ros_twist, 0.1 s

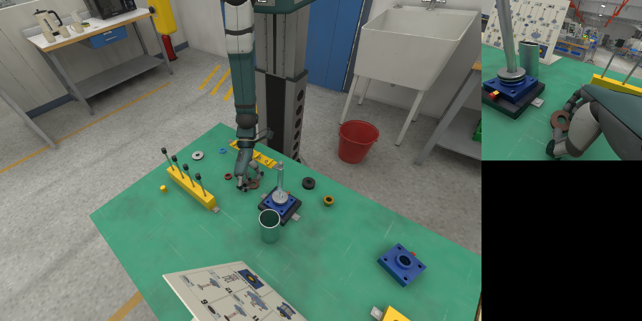R 510 333 -3, -1 48 -88, 100 1 0, 23, tips 16 20 106, 17 73 107, 6 44 71. Base. Camera 854 680 645, -45 -52 -72, -67 73 -11

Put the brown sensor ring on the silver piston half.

twist: {linear: {x: 0.000, y: 0.000, z: 0.000}, angular: {x: 0.00, y: 0.00, z: 0.00}}
gripper: {position: 0.019}
thumb: {thumb_x: 0.000, thumb_y: 0.000, thumb_z: 0.000}
index: {index_x: 0.000, index_y: 0.010, index_z: -0.001}
middle: {middle_x: 0.000, middle_y: 0.000, middle_z: 0.000}
cmd_vel: {linear: {x: 0.000, y: 0.000}, angular: {z: 0.00}}
